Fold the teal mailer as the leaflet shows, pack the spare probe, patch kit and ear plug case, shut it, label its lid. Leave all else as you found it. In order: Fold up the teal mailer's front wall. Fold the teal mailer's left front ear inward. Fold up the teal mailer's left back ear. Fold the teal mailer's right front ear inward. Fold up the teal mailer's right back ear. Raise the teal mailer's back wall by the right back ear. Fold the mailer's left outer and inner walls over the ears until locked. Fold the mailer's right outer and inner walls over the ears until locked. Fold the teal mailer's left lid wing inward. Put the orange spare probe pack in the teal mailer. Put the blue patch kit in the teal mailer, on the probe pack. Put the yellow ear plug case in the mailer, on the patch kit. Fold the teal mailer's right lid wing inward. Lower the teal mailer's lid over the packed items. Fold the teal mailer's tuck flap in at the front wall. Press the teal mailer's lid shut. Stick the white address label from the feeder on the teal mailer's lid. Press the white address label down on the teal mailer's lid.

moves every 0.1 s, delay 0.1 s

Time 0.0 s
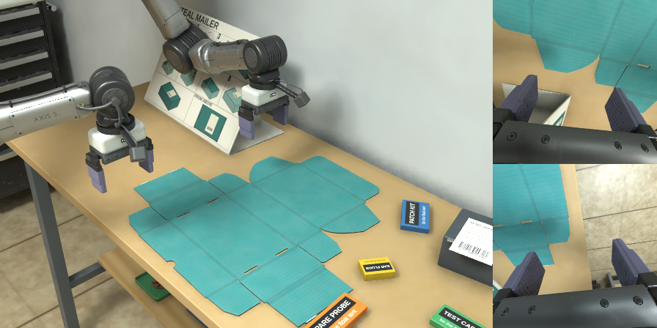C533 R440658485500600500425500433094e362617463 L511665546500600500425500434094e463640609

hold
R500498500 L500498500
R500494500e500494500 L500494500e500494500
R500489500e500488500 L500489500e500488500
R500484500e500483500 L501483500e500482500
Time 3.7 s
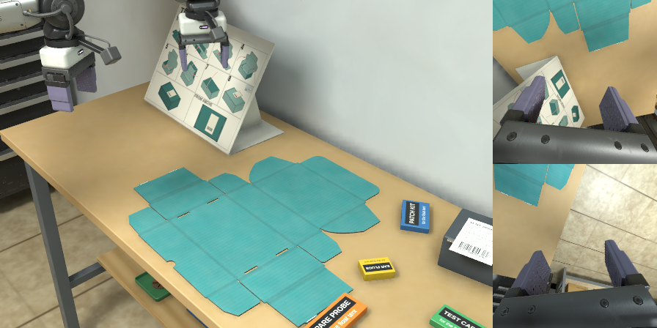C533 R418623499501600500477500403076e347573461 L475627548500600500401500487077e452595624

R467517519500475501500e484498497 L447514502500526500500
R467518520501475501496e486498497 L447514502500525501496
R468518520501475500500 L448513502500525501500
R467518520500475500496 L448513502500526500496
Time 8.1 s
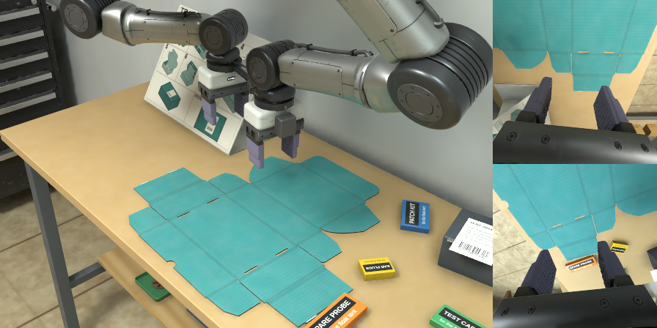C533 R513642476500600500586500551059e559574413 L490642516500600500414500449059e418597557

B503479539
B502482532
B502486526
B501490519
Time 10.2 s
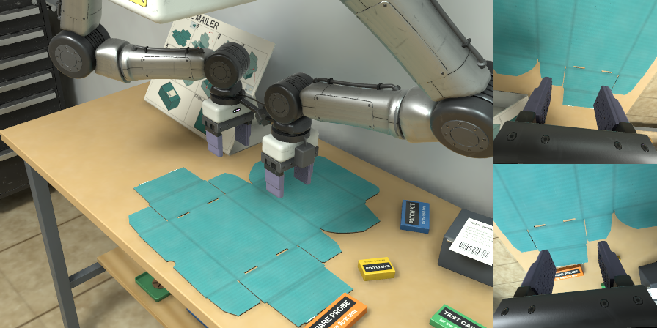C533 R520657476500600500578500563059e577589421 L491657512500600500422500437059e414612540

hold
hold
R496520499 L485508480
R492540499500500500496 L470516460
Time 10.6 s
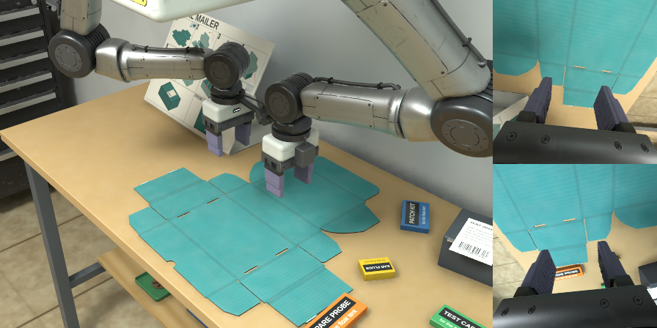C533 R520658476500600500578500563059e577589421 L491657512500600501422500437059e414612540

R488548497 L461520449
R491547499500499500495 L465520452
R494544501 L472520452500499499500
R494541499e484513509 L478522450
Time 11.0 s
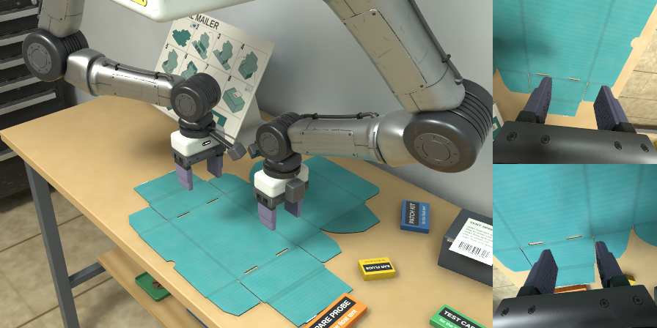C533 R516678476500600499578500563054e569596423 L475666491500600501422500437059e404610530

R496536499 L490524450500500499500
R499531500 L502525452501500498500
R500522500 L512525454
R501514499 L518525456501500498500
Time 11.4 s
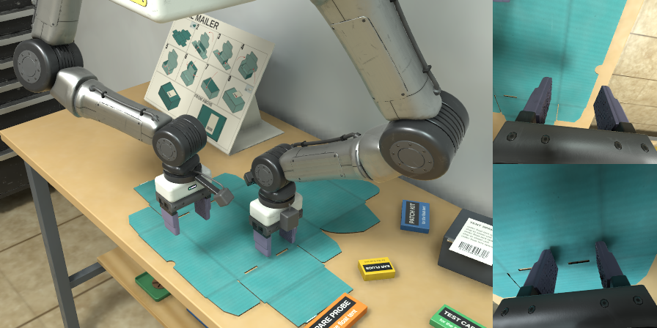C533 R514692476500600500577500563054e562601426 L471675472502600502423502437059e404611515

R500507500 L522525459502500498500
L519523463502500498500
L512513477
hold
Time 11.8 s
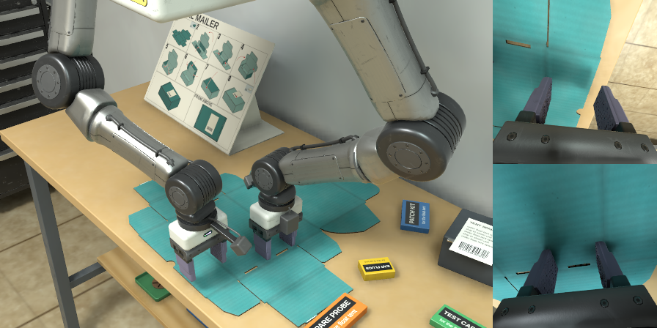C533 R514694475500600500578500563054e561602427 L480687452505600504423506437059e417612500

hold
hold
L500500501
hold
R500509500 L499504501
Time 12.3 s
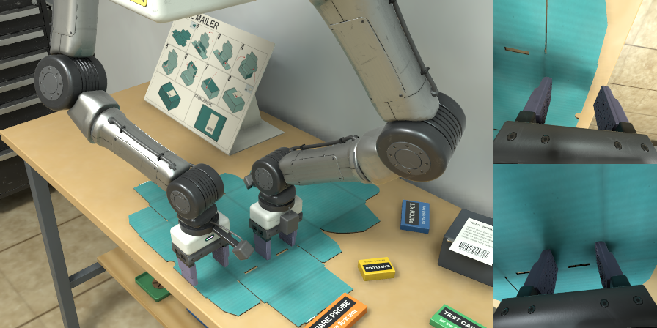C533 R514694475500600500578500563054e561602427 L481687451505600504423506437059e419612498

R500511500 L499510501
R500512500 L499515501
L499517501
L501513503
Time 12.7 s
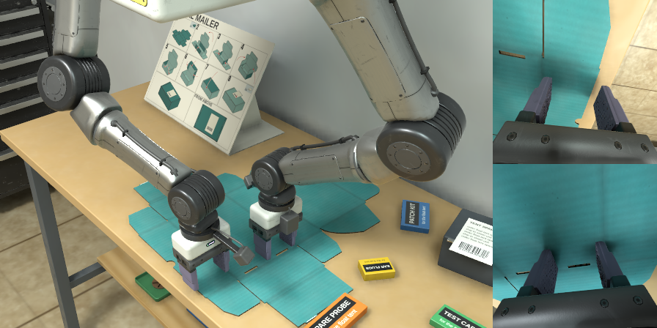C533 R514694475500600500578500563054e561602427 L481691451505600504423506437059e421613498

L505505507499500500500
L508501509
L508501509
L507499508
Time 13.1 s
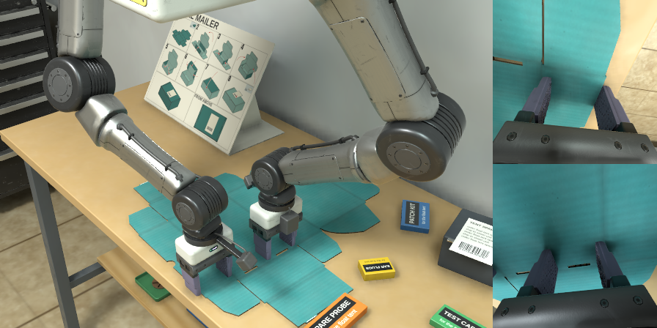C533 R514694475500600500578500563054e561602427 L482694452504600503423505437062e423613499

L507496508
L507493508
L507490508502500499506
L508489508
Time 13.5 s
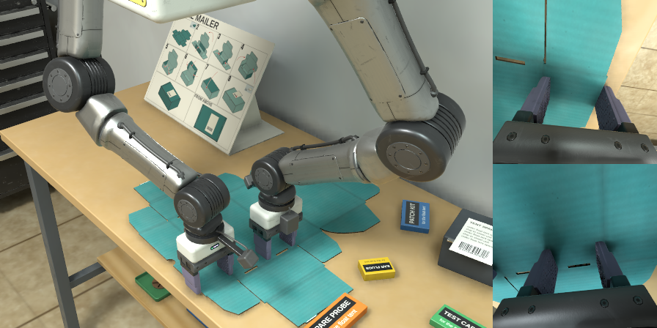C533 R514694476500600500578500563054e561602427 L482693453503600502423504437063e423613499

L508489509
L509489509
L510489510
L505493508
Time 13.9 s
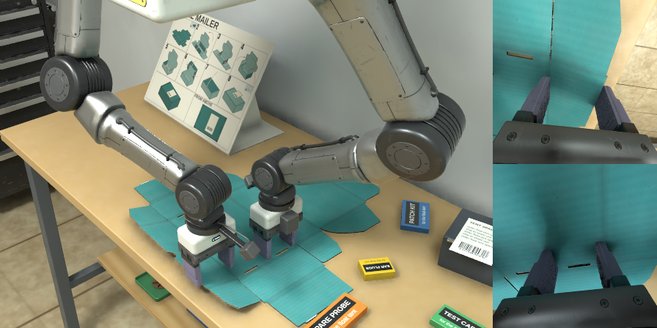C533 R514694476500600500578500563054e561602427 L483689453502600502422503437063e421613499

L496500504
L484509508502500497500
L472516519503500496500
L469516522504500495500
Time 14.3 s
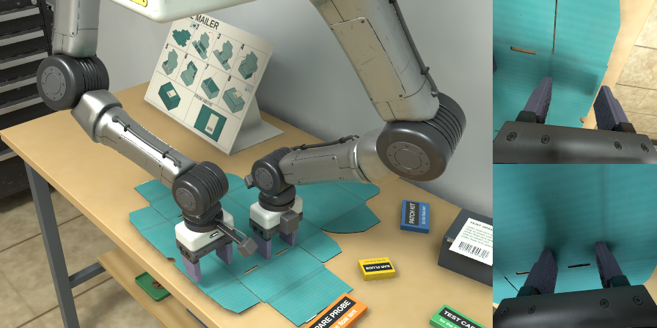C533 R514694476500600500578500563054e561602427 L482688454504600503423505437059e418613501

L479509521504500495500
L490503516504500495500
L499499511505500495500
L503494507506500493500
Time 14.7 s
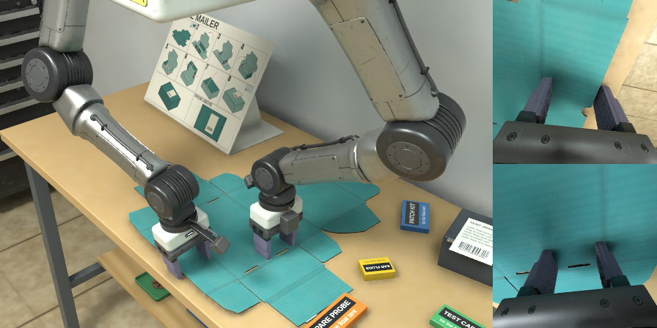C533 R514694476500600500578500563054e561602427 L472693463511599509423514437059e410612507

L504486505508500490500
L507480507510500488500e493498502
L509477510511499487500e495498503
L513477513511499488500
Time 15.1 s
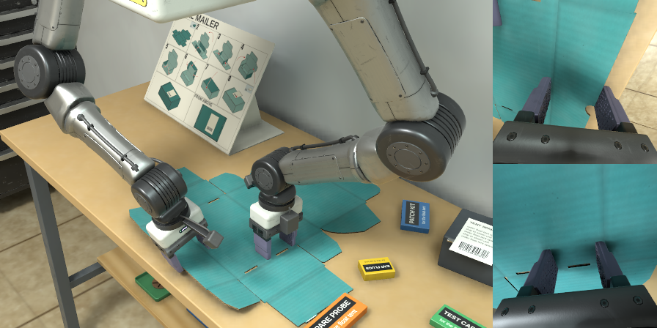C533 R514694476500600500578500563054e561602427 L473688465525595520426532440062e407611507

L518479516509500490500
L520483521506500493507
L516488524
L511493526502499498490
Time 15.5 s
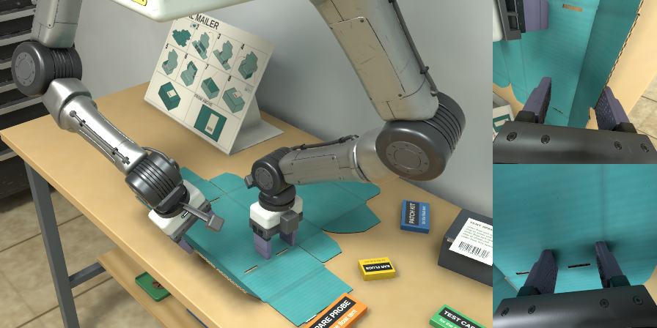C533 R514694476500600500578500563054e561602427 L478679470537588530432548445061e405610509

R500512499 L509497526
L508500526
L508504526
L508507524501500500480
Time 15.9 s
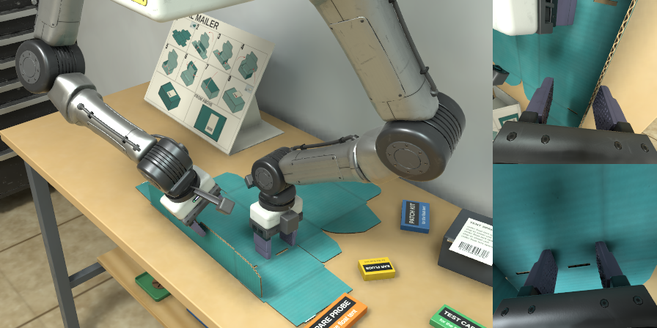C533 R514694476500600500578500562054e560602427 L483677479539587530433549444052e405611515

R500512499500498500500 L508509522
L509510518501500500485
L511511515
L511511512501499500500
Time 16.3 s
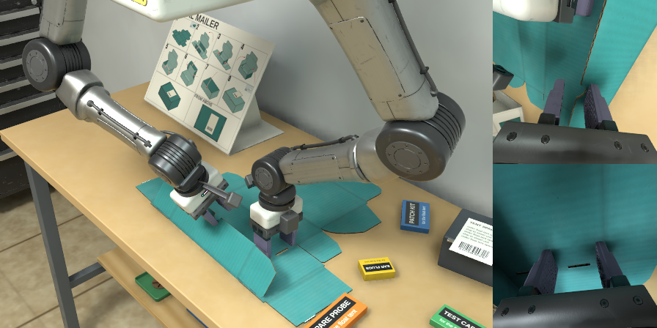C533 R514694476500600500578500562054e560602427 L486680486539587530433549445029e408612520

L510510511501499500500
L510511511
L510514512
L510514511
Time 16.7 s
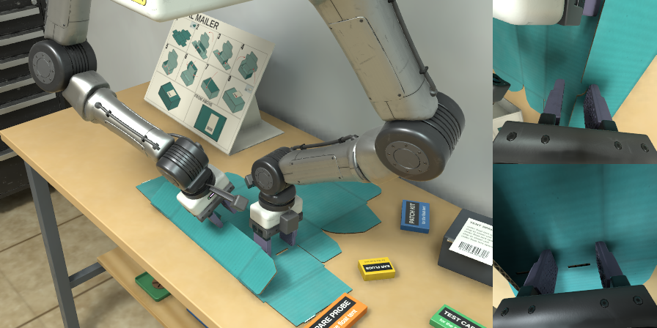C533 R514694476500600500578500562054e561602427 L488684488538588530432548445029e410612520

hold
L506506508
L500496505
L496489502502499498503e495499503
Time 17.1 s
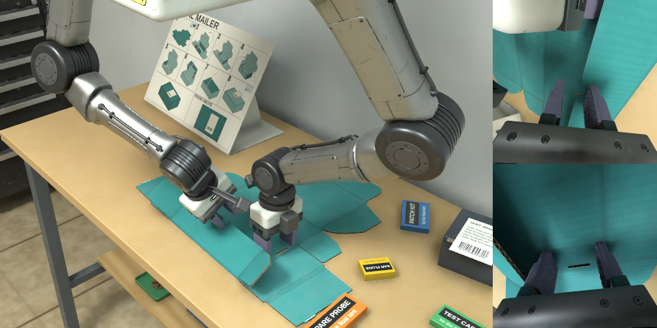C533 R514694476500600500578500562054e561602427 L489685488537588530432548444029e411613520

L495487497
L499494500
L504504504
L507511508501500500497
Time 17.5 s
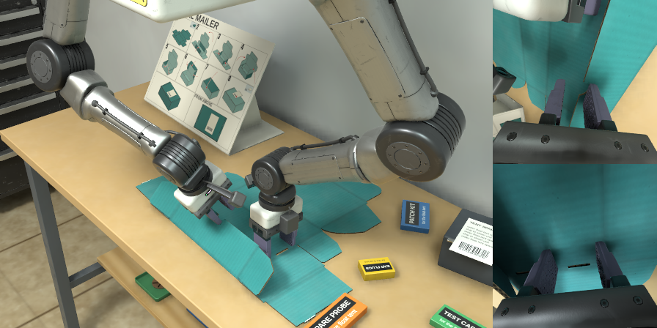C533 R514694476500600500578500562054e561602427 L487681488538587531433549445031e409612521

L508513508
L507513508
L507515508
L506516507
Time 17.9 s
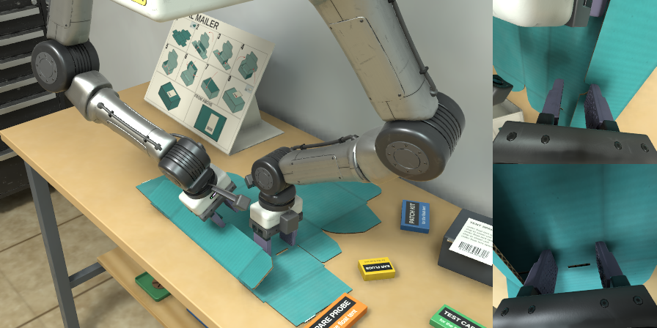C533 R514694476500600500578500562054e561602427 L489684489538587531433549445031e411613521

L507513508
hold
hold
hold
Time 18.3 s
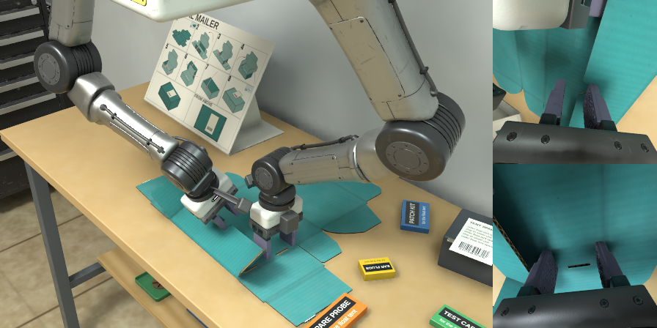C533 R514694476500600500578500562054e561602427 L490686490538587530432548444028e412613521

L503504505501500499500
hold
hold
hold
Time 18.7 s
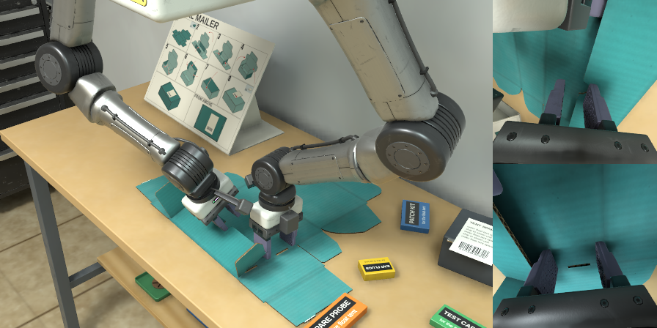C533 R514694476500600500578500562054e561602427 L490687490538587530432548444028e413613521

L496494499497500504503
L489485492493500510511
L485484486490500513500
L485486481489500513520
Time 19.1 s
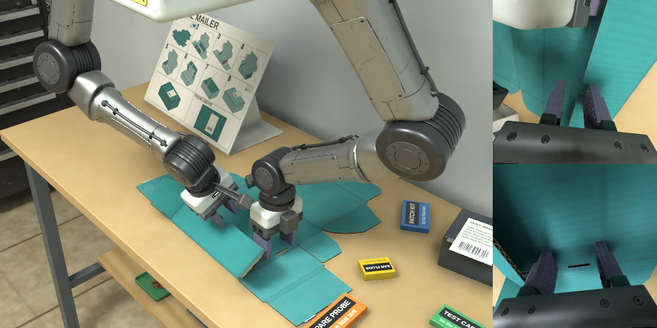C533 R514694476500600500578500562054e560602427 L489684489534590527430543443028e411613521

L487488478488500514500
L488488478488500514517
L482482488489500513500
L471477499490500512504
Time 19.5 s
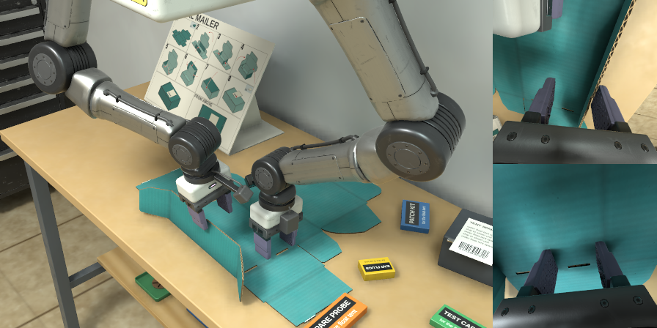C533 R514694476500600500578500562054e560602427 L483677480512599509424515437055e410613518

L456485509494500508500
L445496513498500503503
L439502515
L439502515500500500503
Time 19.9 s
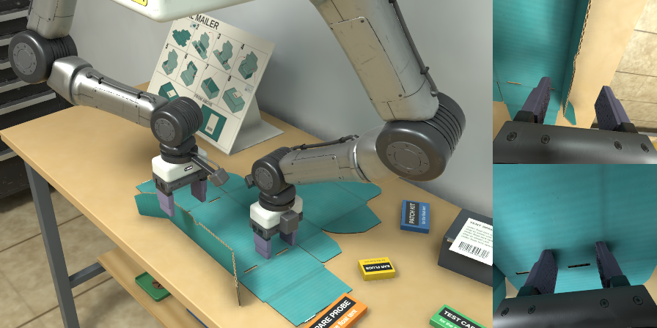C533 R514694476500600500578500562054e560602427 L466671482500600500423500437062e397608524

L440502514
L444502513
L465501509
hold
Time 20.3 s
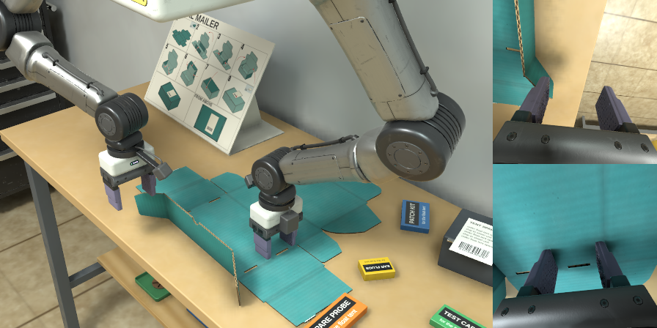C533 R514694476500600500578500562054e561602427 L440672488500600500423500437065e380595535

hold
hold
hold
hold
L498500501
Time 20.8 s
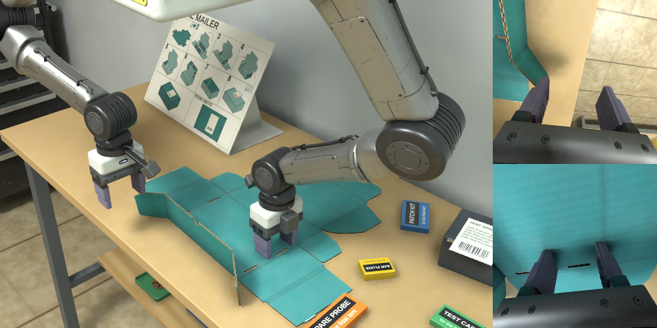C533 R514694476500600500578500562054e560602427 L437672489500600500423500437065e378594536

hold
hold
L499501501
hold
L499500501
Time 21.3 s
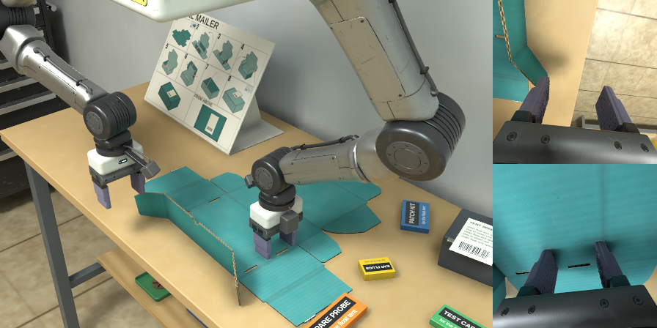C533 R514694476500600500578500562054e560602427 L437672489500600500423500437065e378594536

L499509502
L500527503500501500500e511509501
L500539504
L500542504
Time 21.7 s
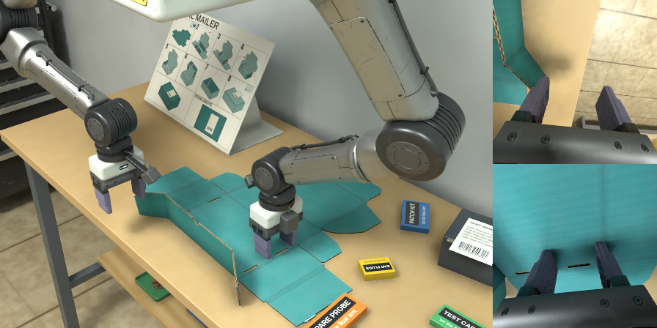C533 R514694476500600500578500562054e561602427 L437678490500600500422500437065e380595536

L500532512500501501500
L504514526
L507502533500500500500
L512500529
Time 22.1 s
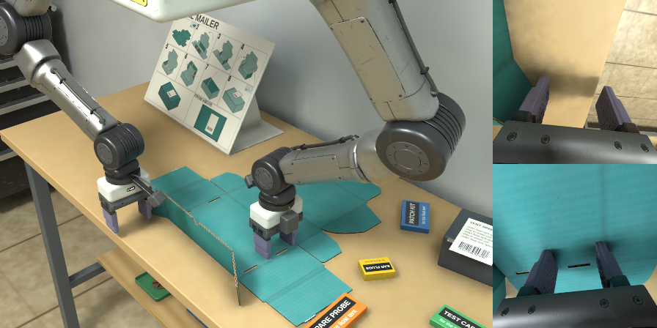C533 R514694476500600500578500562054e560602427 L439691495500600500422500438065e385599537

L517500521
L519500517
L521500512
L524500506
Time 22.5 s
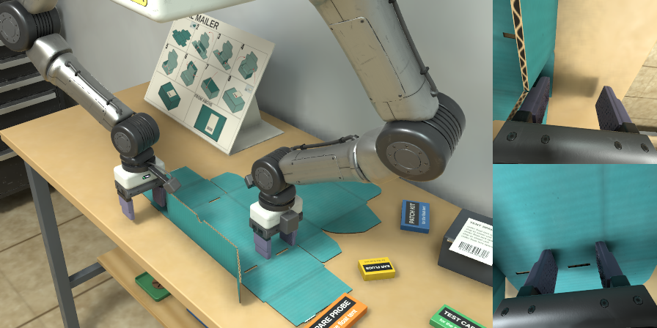C533 R514694476500600500578500562054e561602427 L444691504500600500422500438065e389600543

L528500499
L529500492
L525500487500500500493
L520500484
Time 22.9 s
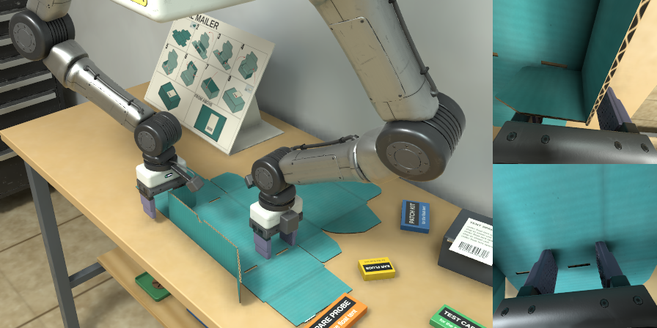C533 R514694476500600500578500562054e560602427 L457691505500600500422500438065e396604541

L516500483500500500479
L512500483
L510500482500500500468
L510500482
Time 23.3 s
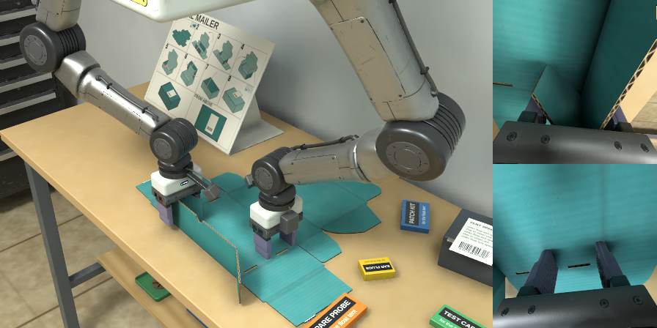C533 R514694476500600500578500562054e561602427 L465691497500600500422500437052e402608535

L506500484500500500470
L499500490
L495500495
hold
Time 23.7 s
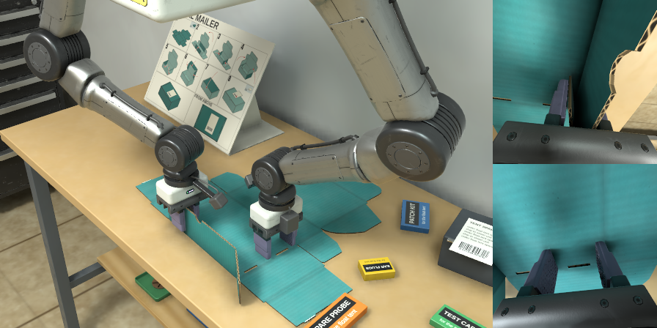C533 R514694476500600500578500562054e560602427 L468691491500600500422500437017e404610530

L499499501500500500515
L502498504
L505493506500501501530
L506487507
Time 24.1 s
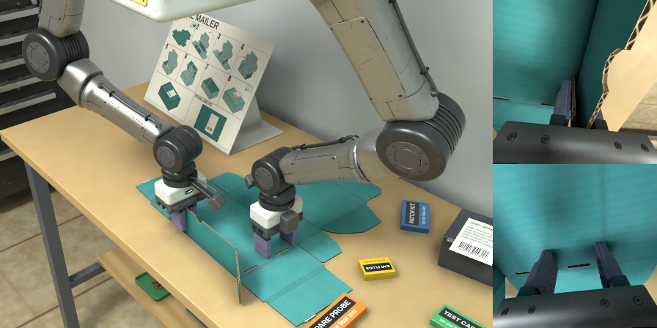C533 R514694476500600500578500562054e561602427 L468690491500600500422500437014e404610530

L503481508500500500537
L498476510
L495471514
L493468518
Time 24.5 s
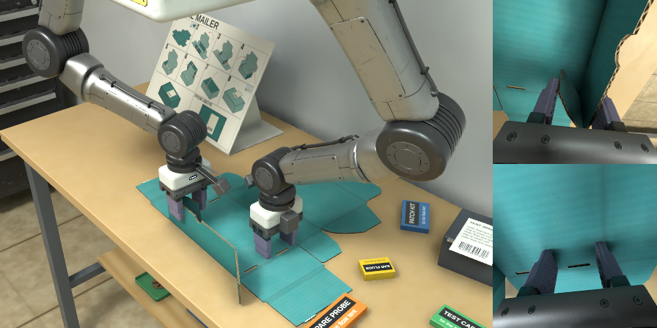C533 R514694476500600500578500562054e561602427 L469683494500600500422500438049e403609533

L497475521500493500500
L505490524499481500500
L511500526499473500500
L512503526499470501500
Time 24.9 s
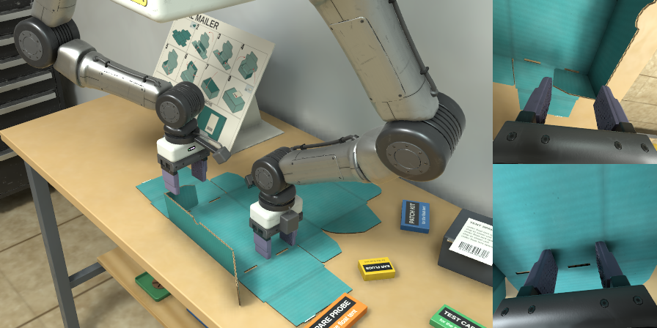C533 R514694476500600500578500562054e561602427 L469673503500600499430500428059e398606538

L511503526499470501500
L512503526499470500500
L512502526499470500500
L512502526499470500500
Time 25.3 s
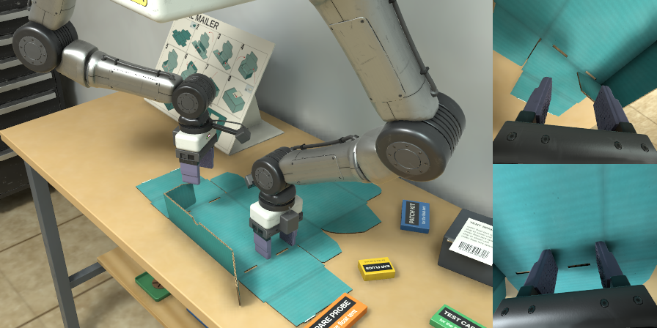C533 R514694476500600500578500562054e561602427 L475674514500600497469498405059e398607535

L512502526499470500500
L512503526499471500500
L512503526499471500500
L512503526499471500500
